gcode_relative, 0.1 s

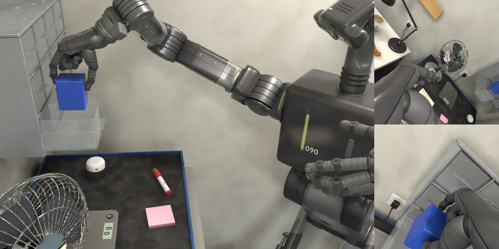R 480 -486 441, 19 -18 -96, 69 -68 26, 38, tips 15 9 124, 15 80 125, 6 45 63, -10 42 56, -22 42 51. L 381 87 458, -11 -96 -28, -95 2 30, 96, tips 15 12 123, 21 -106 124, 4 -106 125, -13 -107 122, -28 -104 102. Camera 924 237 789, -67 -56 -49, -65 76 1

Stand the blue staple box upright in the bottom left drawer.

T1 G91 G1 X0.9 Y0.0 Z-11.9 A0.0 B0.0 C0.0 S23.1
